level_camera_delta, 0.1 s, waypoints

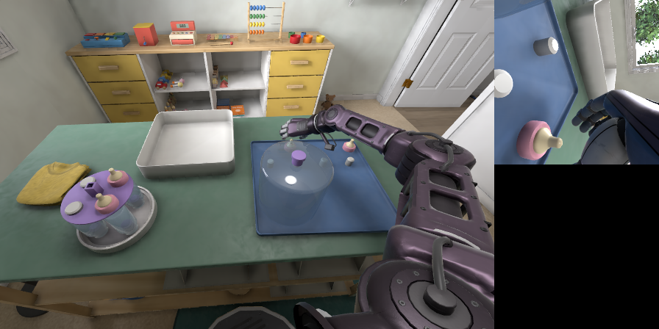R 172 476 583, 3 81 59, -100 0 6, 51, tips 13 7 104, 17 71 106, 3 71 105, -11 71 102, -23 73 92. Base. Head -24 47. Camera 546, 0 73 68, 100 0 0

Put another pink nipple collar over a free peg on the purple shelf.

R500525500500500500501t499500500i501501500m500501501r500500500l500500500 B500500500 E504500
